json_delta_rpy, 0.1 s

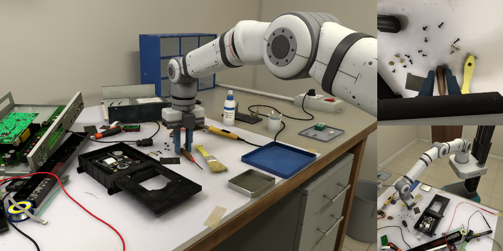R 686 406 18, 0 0 -100, 46 -89 0, 23. Camera -95 372 363, 94 2 -33, 3 -100 1

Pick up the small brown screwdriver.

{"arm": {"position": {"x": 0.1, "y": 0.0, "z": -0.6}}}
